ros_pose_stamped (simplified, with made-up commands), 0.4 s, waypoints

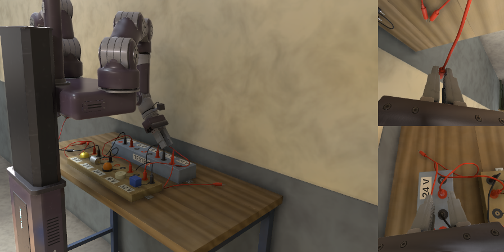R 320 -130 954, 10 -63 -77, -99 -13 -1, 27. L 196 481 979, 60 40 -69, -67 72 -17, 11. Base. Camera -512 -1049 1348, 70 67 -25, 70 -71 5
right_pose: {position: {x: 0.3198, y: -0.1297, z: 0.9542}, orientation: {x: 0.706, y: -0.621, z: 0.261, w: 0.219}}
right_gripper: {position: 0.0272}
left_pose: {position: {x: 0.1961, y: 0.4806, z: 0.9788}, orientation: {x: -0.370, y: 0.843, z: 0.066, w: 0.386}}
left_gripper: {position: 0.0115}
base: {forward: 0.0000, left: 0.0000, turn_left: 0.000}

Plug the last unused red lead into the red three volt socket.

right_pose: {position: {x: 0.3376, y: -0.1926, z: 0.9967}, orientation: {x: 0.600, y: -0.769, z: 0.194, w: 0.102}}
left_pose: {position: {x: 0.1212, y: 0.4653, z: 1.1133}, orientation: {x: -0.497, y: 0.687, z: 0.028, w: 0.529}}
left_gripper: {position: 0.0000}
base: {forward: 0.0000, left: -0.0001, turn_left: 0.000}
